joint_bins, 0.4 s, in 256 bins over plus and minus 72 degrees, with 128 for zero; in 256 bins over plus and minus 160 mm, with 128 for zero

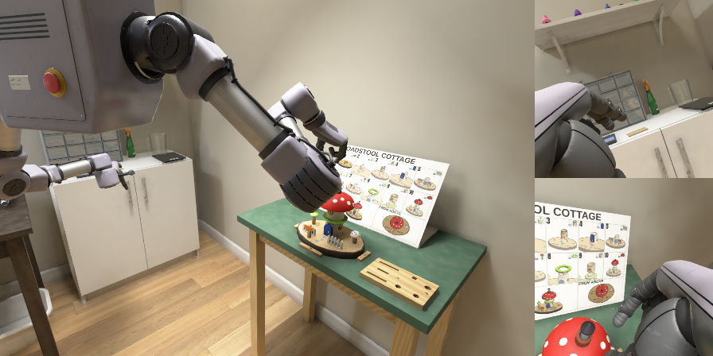R joints -7 47 131 9 -105 97, 405 -478 294, 23 4 -97, 26 -97 2, 13, tips 15 27 124, 22 66 125, 5 44 74, -11 40 66, -27 38 59. L joints -10 24 100 127 44 -80, 500 453 108, 65 29 -70, -40 -66 -64, 96, tips 15 12 123, 26 -105 124, 5 -106 125, -16 -106 122, -40 -102 103. Torso joints 640. Base. Camera -464 -554 528, 90 29 -33, 31 -95 1

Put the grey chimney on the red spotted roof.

done
